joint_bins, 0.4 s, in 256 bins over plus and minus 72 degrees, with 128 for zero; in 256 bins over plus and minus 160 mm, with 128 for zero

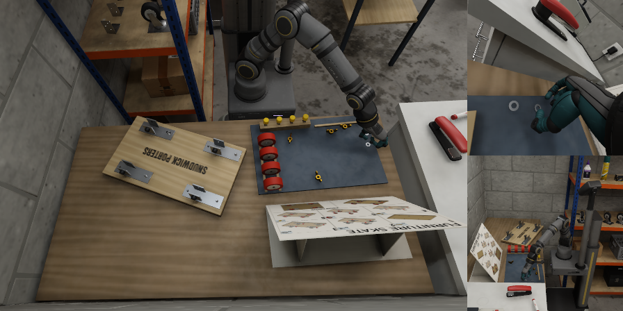R joints -67 24 -19 98 16 23 -10, 383 413 22, 0 0 -100, 65 76 0, 15, tips 14 20 90, 14 58 91, 6 37 62. Torso joints 410. Base. Camera 842 -33 890, -44 -4 -90, 1 100 -5

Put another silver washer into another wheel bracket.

129 129 129 129 129 125 127 50 128 128 128 128 128 128 128 128 128 128 128 128 128
